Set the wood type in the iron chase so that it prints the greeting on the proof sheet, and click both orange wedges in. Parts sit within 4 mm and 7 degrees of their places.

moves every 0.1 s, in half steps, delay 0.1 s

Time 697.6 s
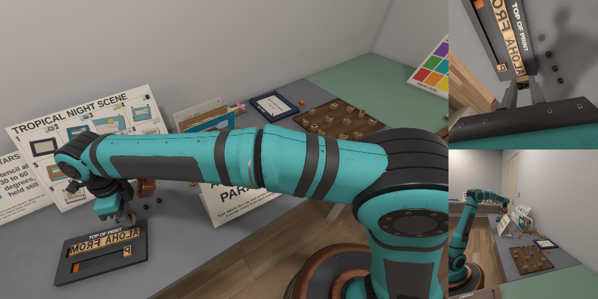C547 R418641315505599486480515597024

R460542422495494503500
R478544435495494503500
R493538451
R503526472
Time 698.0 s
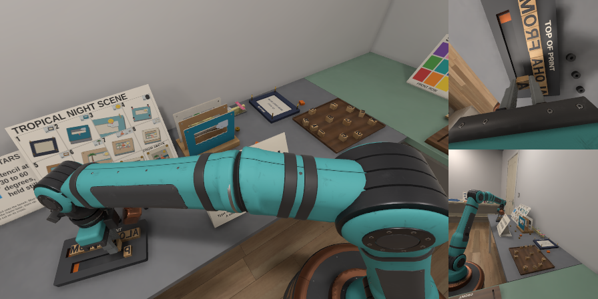C547 R411649302505599483476517596024

hold
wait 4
R504496499
R506496501
hold
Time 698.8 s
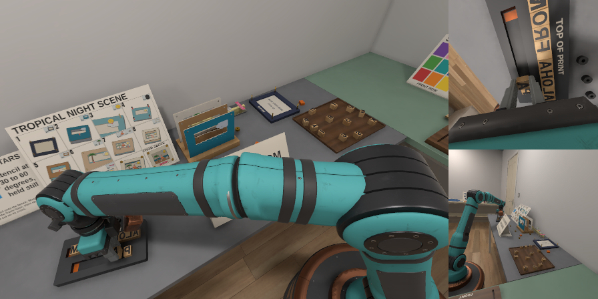C547 R411652299504598483476518595024

R504496501
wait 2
R502502499
R504506501
R503506503
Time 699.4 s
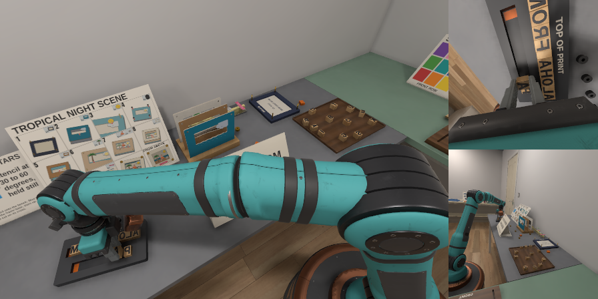C547 R411652299504598483476518595024

R502502507502500500500
R505502505510500502500
R506506501517500504500
R509510498525500506500
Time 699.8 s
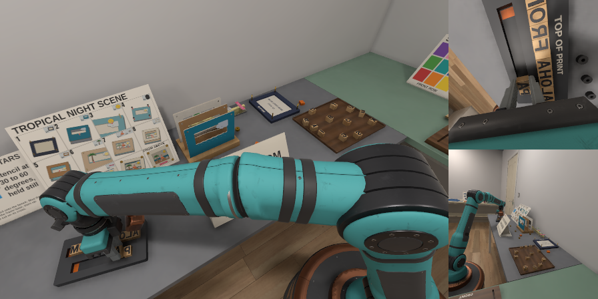C547 R412653300504599484476517596024

R511510497525500506500
R509506496519498507500
hold
hold
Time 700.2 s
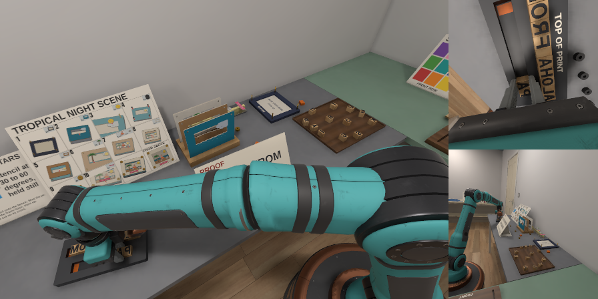C547 R413655300500600498475502597024

hold
R504498499500500498510
R504498499500500498509
hold
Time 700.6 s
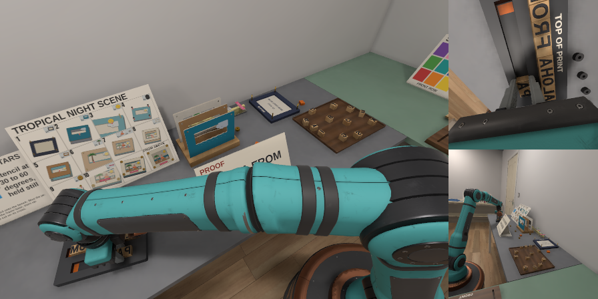C547 R413655300499600500475500597024

hold
R508488500
R519472499498498501500
R530456510498494501500
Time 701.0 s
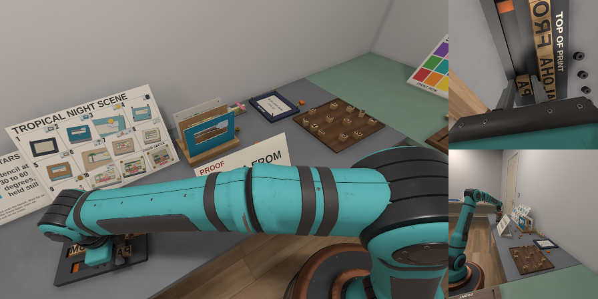C547 R413655300500600500475500597033

R537450531497490503500
R542454559499486504500
R544460586497484503500
R549462607497484503500
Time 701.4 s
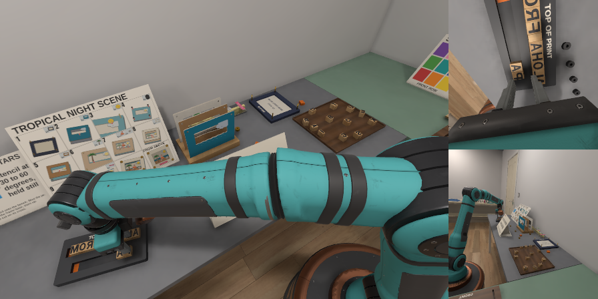C547 R420647306498600498469501595033

R552470621497484503500
R559474625499486504500
R568478625499488504500
R577482622
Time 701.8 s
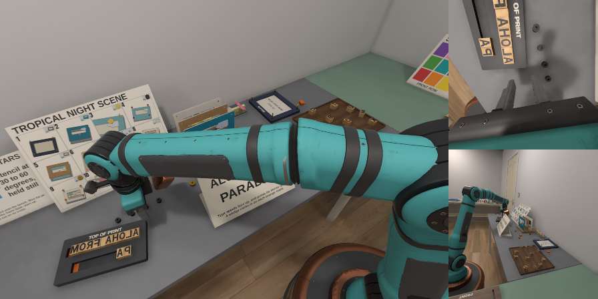C547 R429642327496600496460502591033

R588486616
R599490609500502500500
R605494599502506501500
R614496594502510501500
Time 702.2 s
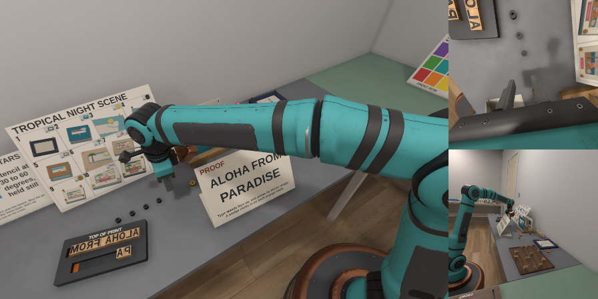C547 R444641348496600495458503591033

R619498588502512501500
R625502585501514498500
R628504581503514499500
R631504579503514499500
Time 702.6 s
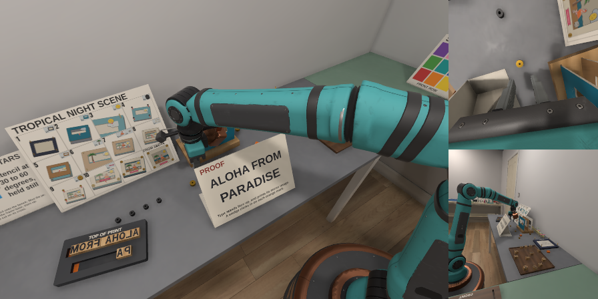C547 R465641364495600495465502594033

R632506578503514499500
R635506578503516497500
R634508578503516497500
R635508577503514497500
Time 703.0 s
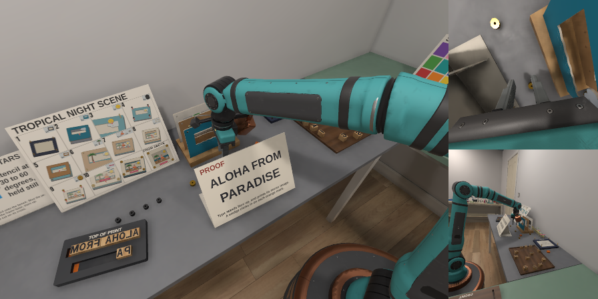C547 R488642378495600497473502596033

R636510578501514496500
R636510579501514496500
R635510578501514496500
R632510579503514496500
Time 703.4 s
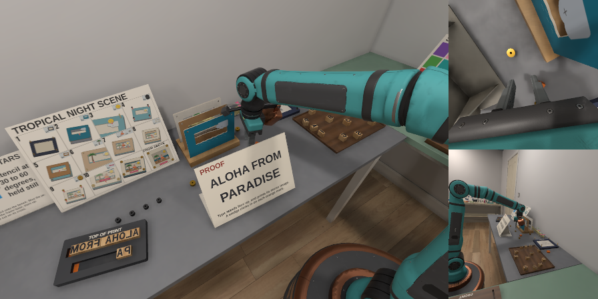C547 R512644392496600497482502598033

R629510577503514496500
R629510577503512496500
R626510577502512496500
R623510575502512496500
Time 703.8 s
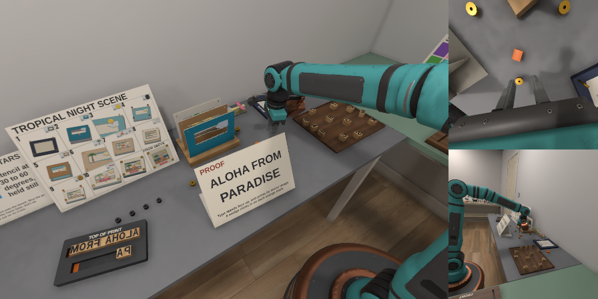C547 R535646405497600498489501599033

R618510573502512496500
R612510568502512496500
R607510566502510496500
R598510560500510496500
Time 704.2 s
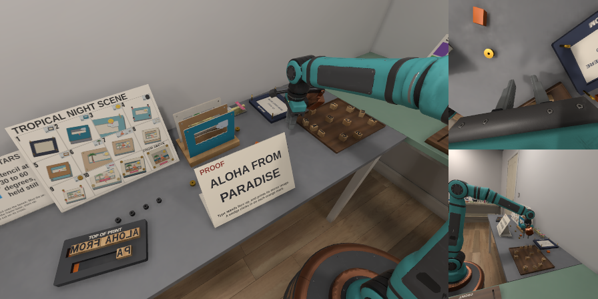C547 R555649418498600499496501600033

R589510554500508496500
R576508547500508496500
R562506540502506498500
R544502528
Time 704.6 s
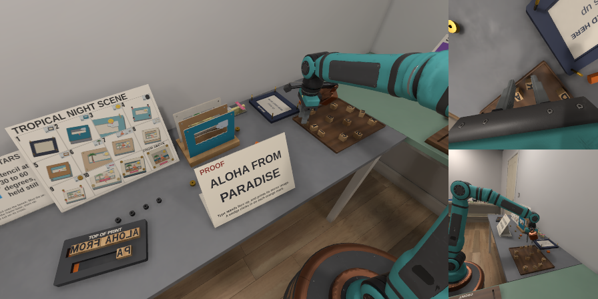C547 R571651428500600499501501600033

R524502512
R508500502500502498500
R500498498
hold
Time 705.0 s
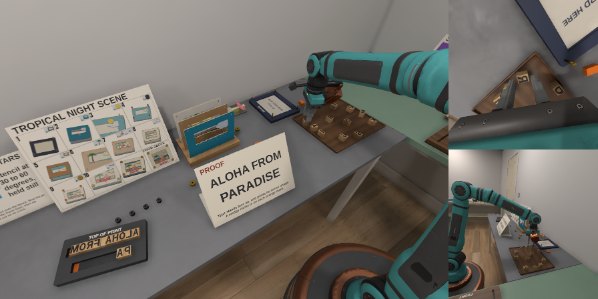C547 R575651431500600499503501600033

hold
hold
hold
R496498496
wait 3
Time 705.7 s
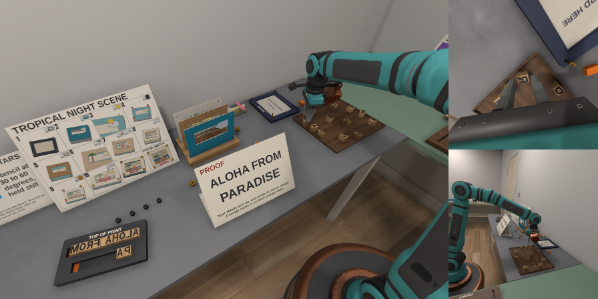C547 R575651431500600499503501600033

hold
R500510496
R500522496
R500528496
R500524498
